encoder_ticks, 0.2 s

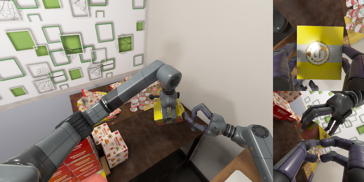R joints 4 29 -1 108 107 -62 -42, 646 -116 325, 35 93 -6, 40 -10 91, 0, tips -1 4 174, 22 14 130, -22 13 130, -22 -13 130. L joints 55 20 -47 89 -133 101 57, 658 -18 307, 23 -10 -97, 96 21 21, 113, tips 22 69 177, 22 -63 177, -22 -63 177, -22 68 176. Torso joints 704. Camera 135 23 821, 77 21 -60, 26 -97 0
2090,2381,2038,3281,3261,1340,1569,0,-1,4,174,22,14,130,-22,13,130,-22,-13,130,2673,2273,1514,3056,531,3193,2701,113,22,69,177,22,-63,177,-22,-63,177,-22,68,176,704

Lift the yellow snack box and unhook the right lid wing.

2058,2382,2059,3295,3273,1335,1552,0,0,11,172,22,14,131,-22,13,129,-22,-13,129,2675,2272,1508,3057,530,3194,2692,97,22,54,178,23,-40,176,-21,-40,176,-21,37,176,704
